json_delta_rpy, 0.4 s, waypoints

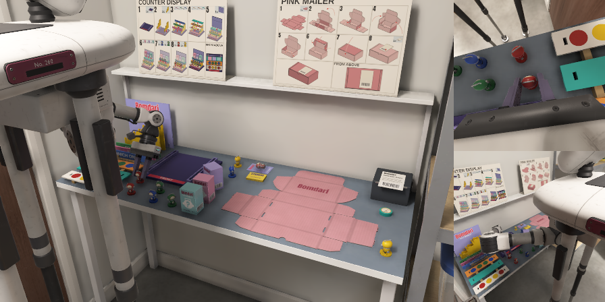R 575 161 44, -55 1 -83, 1 100 0, 32. Base. Camera -439 -775 737, 80 43 -41, 46 -89 -4

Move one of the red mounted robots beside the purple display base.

{"arm": {"position": {"x": 2.9, "y": -2.1, "z": -12.0}, "rotation": {"roll": 0.0, "pitch": 0.0, "yaw": -0.1}, "grip": 0.35}, "base": {"forward": -0.2, "left": -0.2, "turn_left": 0.0}}
